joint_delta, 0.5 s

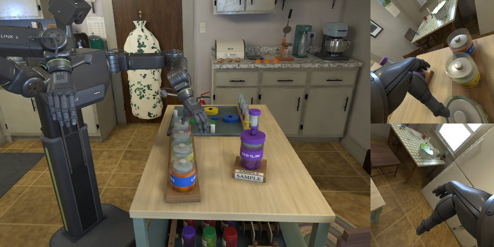R joints 157 54 -141 118 86 -81 89, 478 -309 1185, 0 0 -100, 79 -62 0, 81, tips 13 -10 103, 18 89 104, 3 90 105, -11 90 102, -24 88 86. L joints 91 36 -94 94 64 -59 47, 609 93 1020, 1 -1 -100, -95 32 -1, 81, tips 13 19 99, 17 -97 100, 3 -97 101, -10 -98 97, -24 -95 81. Torso joints 748. Base. Camera 1117 -710 1447, -51 76 -39, 84 55 -2

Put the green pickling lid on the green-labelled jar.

R499500499501498501502500 L493755501639564550350500t500501500i501499500m500500499r500500500l500500500 T501 B500500500
